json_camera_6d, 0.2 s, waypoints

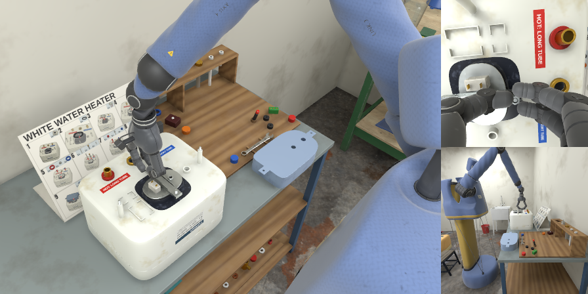R -202 62 1170, -7 71 70, -61 -59 53, 1, tips 0 -13 158, 15 6 158, -15 15 161. Base. Camera 1113, 7 -71 -70
{"arm": {"position": [-0.202, 0.062, 1.170], "rotation": [-0.792, 0.386, -0.472, -0.606, -0.590, 0.534], "gripper": 0.001, "thumb": [0.000, -0.013, 0.158], "index": [0.015, 0.006, 0.158], "middle": [-0.015, 0.015, 0.161]}, "base": [0.000, 0.000, 0.000]}

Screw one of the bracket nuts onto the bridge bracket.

{"arm": {"position": [-0.203, 0.062, 1.170], "rotation": [-0.860, 0.312, -0.403, -0.505, -0.632, 0.588], "gripper": 0.000, "thumb": [0.000, -0.007, 0.155], "index": [0.015, 0.006, 0.158], "middle": [-0.015, 0.007, 0.158]}, "base": [0.000, 0.000, 0.000]}
